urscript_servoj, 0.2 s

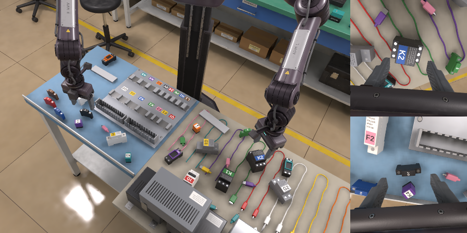R joints 87 43 -124 69 -55 10 124, 543 -355 886, 0 0 -100, 8 100 0, 74. L joints 90 39 -125 58 -59 18 -121, 580 381 922, 0 0 -100, -82 -58 0, 63. Torso joints 848. Base. Camera 1191 164 1813, -59 -11 -80, -24 97 4
servoj([1.5203, 0.7498, -2.1593, 1.1958, -0.9597, 0.1791, 2.1632]) # right
rq_move(83) # right
servoj([1.5718, 0.6775, -2.1845, 1.0050, -1.0280, 0.3112, -2.1076]) # left
rq_move(108) # left
set_torso([0.848])
set_base([0.000, 0.000, 0.0000])

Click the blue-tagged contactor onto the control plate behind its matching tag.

servoj([1.5184, 0.7486, -2.1596, 1.1940, -0.9580, 0.1794, 2.1628]) # right
servoj([1.5521, 0.6450, -2.2112, 0.9428, -1.0033, 0.3492, -2.2303]) # left
